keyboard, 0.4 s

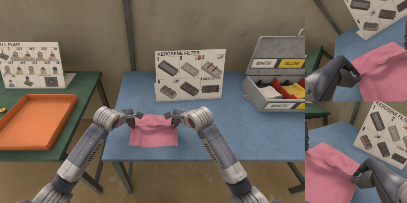R 102 568 398, -21 98 0, -1 0 100, 0, tips 15 38 125, 17 52 126, 6 45 63, -10 43 56, -22 42 51. L -97 568 398, 21 98 0, 0 0 -100, 0, tips 14 -38 125, 16 -52 126, 6 -45 63, -10 -43 56, -22 -42 51. Base. Head 0 45. Camera 615, 0 71 70, 100 0 0

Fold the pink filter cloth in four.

R> r2 L> r1
